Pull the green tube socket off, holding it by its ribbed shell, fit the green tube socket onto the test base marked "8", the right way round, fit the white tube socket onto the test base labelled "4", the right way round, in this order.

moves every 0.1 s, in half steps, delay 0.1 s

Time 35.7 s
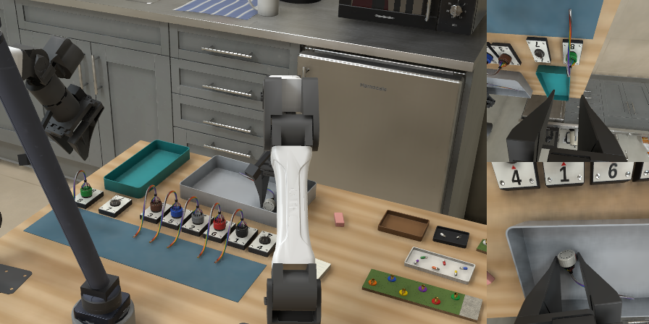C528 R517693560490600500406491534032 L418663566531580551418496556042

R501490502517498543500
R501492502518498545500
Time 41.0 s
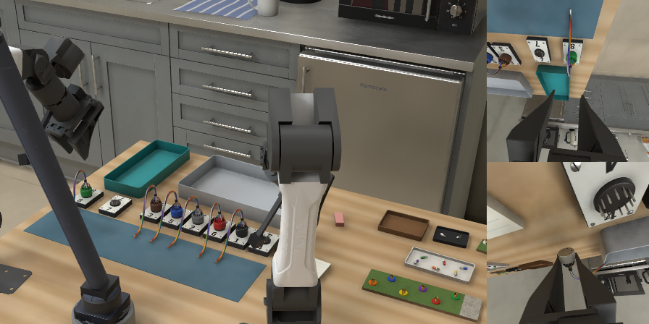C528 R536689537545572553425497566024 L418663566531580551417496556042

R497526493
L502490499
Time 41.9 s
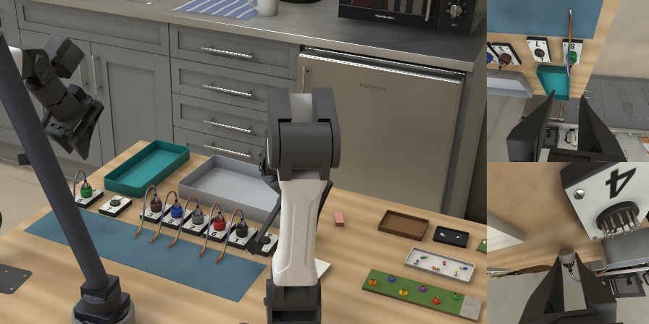C528 R535691536544573552425498566025 L418663566531580551418496556042

R481540447480496504500
R482540449482496503509
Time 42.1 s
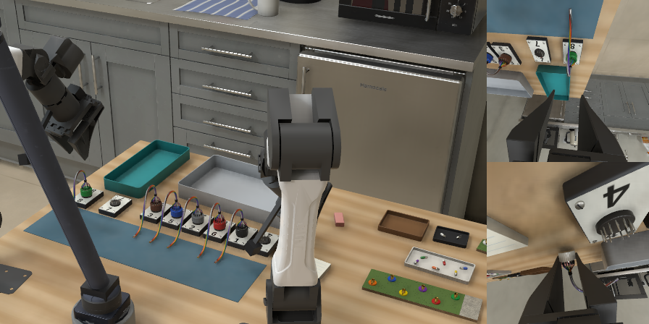C528 R534692534544574552425497567025 L418663566531580551418496556042

R483538453481496506500
R483538453473496513500
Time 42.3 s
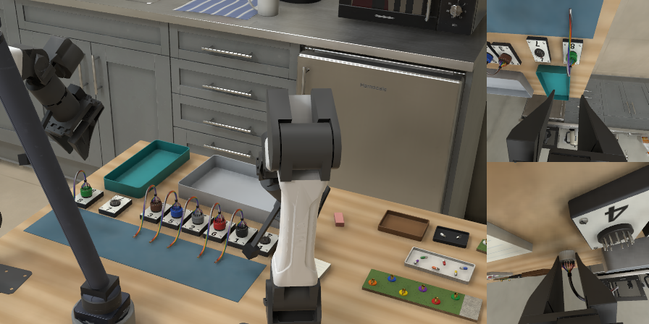C528 R533693533544574551425498567025 L418663566531580551418496556042

R482534451463496521500
R481532454456498529500
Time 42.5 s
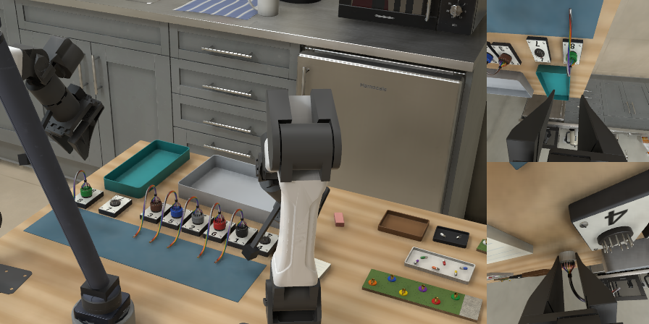C528 R533694533543575551425498567025 L418663566531580551418496556042

R480532456453498532500
R480530456453498534500
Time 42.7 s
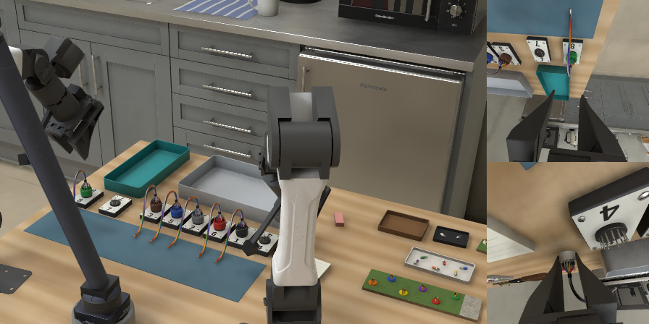C528 R532694532538581545425498567025 L418663566531580551418496556042

R478528457453498534500
R479524459453498534500
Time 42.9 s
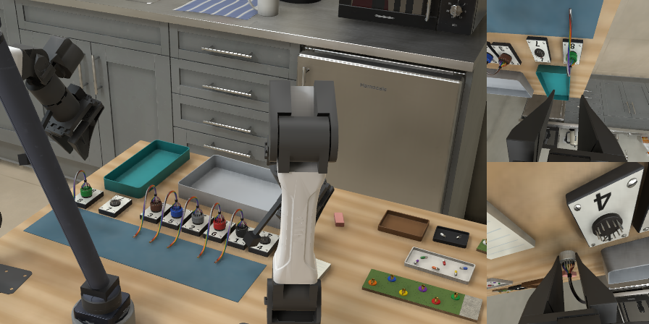C528 R532694532532587538426498567025 L418663566531580551418496556042

R480522461453496534500
R481520463456496535500
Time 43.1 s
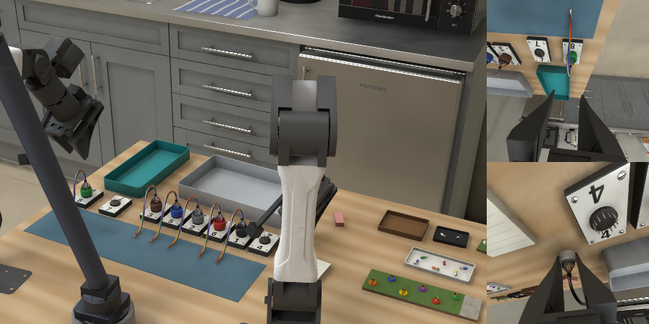C528 R532694532525592530426498568025 L418663566531580551418496556042

R479518465458496534500
R481516469460498534500
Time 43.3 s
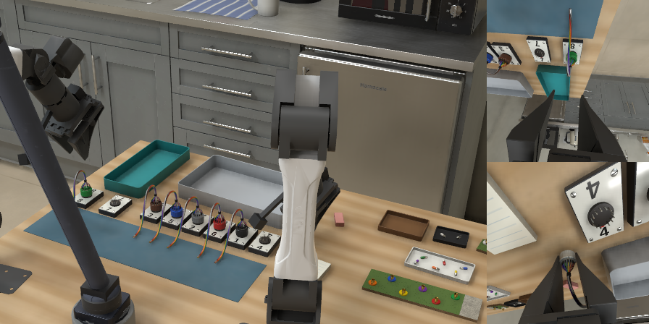C528 R532694532517596522426498567025 L418663566531580551418496556042

R482514471461498531500
R482514473469498525500
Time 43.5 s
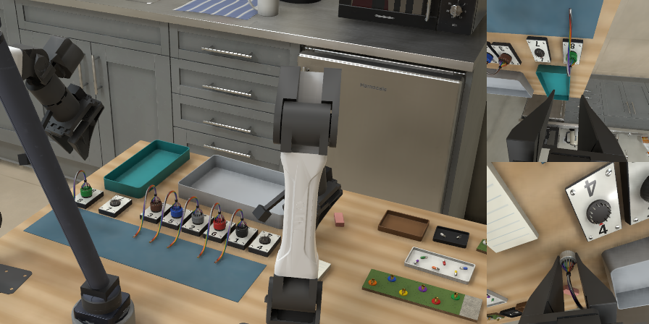C528 R532694531510599513426498567025 L418663566531580551418496556042

hold
R486512476
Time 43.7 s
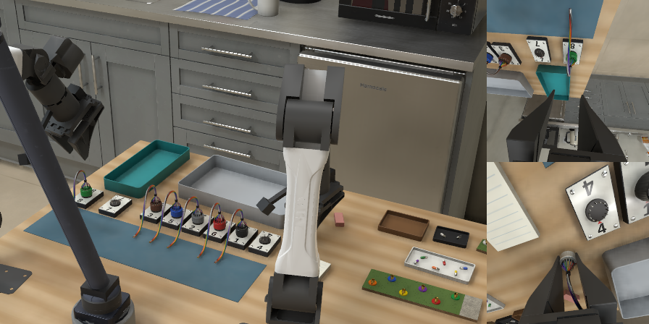C528 R532694531504600506426499567025 L418663566531580551418496556042

hold
hold
